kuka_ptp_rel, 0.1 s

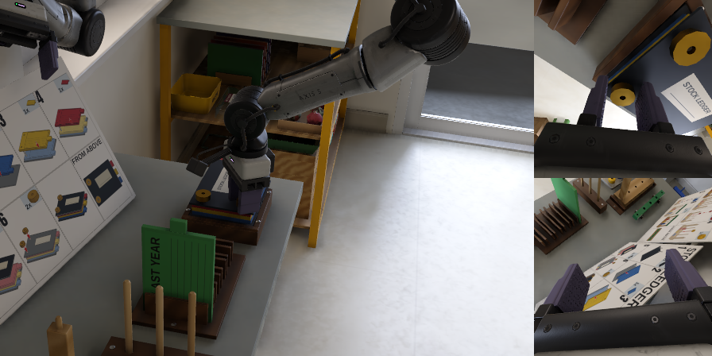R joints -4 7 4 135 32 -79 130, 434 -201 337, 71 42 -57, 68 -61 40, 94. L joints 59 33 -119 106 45 -59 -143, 321 146 77, 0 0 -100, -83 -56 0, 36. Torso joints 563. Base. Camera 1425 349 794, -85 -13 -51, -19 98 7

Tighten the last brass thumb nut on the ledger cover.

L: PTP_REL {A1 -0.35, A2 0.25, A3 0.58, A4 0.19, A5 -0.09, A6 -0.42, A7 1.76}
